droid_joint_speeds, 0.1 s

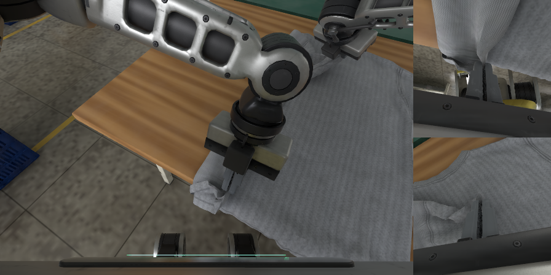R joints 105 42 -123 91 -125 79 110, 575 -354 70, 44 -57 -69, -79 -62 1, 4. L joints 101 -1 -105 106 116 -79 71, 230 -43 42, -30 16 -94, -49 -87 0, 2. Torso joints 317. Base. Head 0 57. Camera 110 0 377, 54 0 -84, 0 -100 0

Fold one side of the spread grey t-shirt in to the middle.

[-0.22, -0.02, -0.07, -0.07, -0.15, -0.12, 0.17, 0.95, -0.09, -0.05, -0.10, -0.02, -0.10, 0.09, 0.01, 1.00, 0.009, 0.000, 0.000, 0.00, 0.00, 0.00]
